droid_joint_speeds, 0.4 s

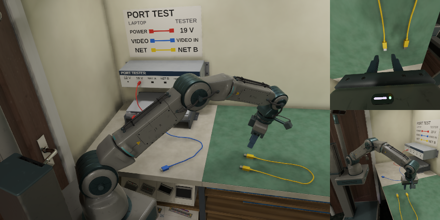R joints 39 56 0 60 13 77 -136, 574 -352 82, -2 31 -95, -100 -5 1, 36. Torso joints 536. Camera -371 -529 781, 74 45 -49, 47 -88 -9

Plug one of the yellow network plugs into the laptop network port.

[0.01, 0.04, 0.01, 0.02, 0.00, -0.06, -0.02, 0.67, 0.000]
